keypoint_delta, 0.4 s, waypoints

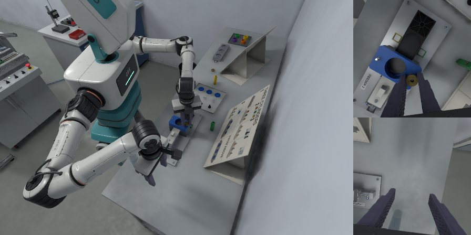R -96 663 276, 0 100 0, -47 0 -88, 72. L 21 764 584, 0 100 0, 98 0 21, 23. Base. Camera 872, -3 77 63, 100 4 0

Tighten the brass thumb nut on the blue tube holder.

R500500500501500500500500500 L500499500494501532505501468 B500500500
